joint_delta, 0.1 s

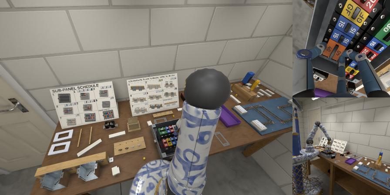R joints 18 18 -16 132 7 34 -39, 329 -180 956, -4 0 -100, 100 -2 -4, 27, tips 0 -49 149, 6 5 146, -5 5 146. Torso joints 593. Base. Camera 21 130 1624, 72 -18 -67, -25 -97 0

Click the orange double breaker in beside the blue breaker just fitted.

R497501500494499507505486t500526495i493492494m503492494 B500500500
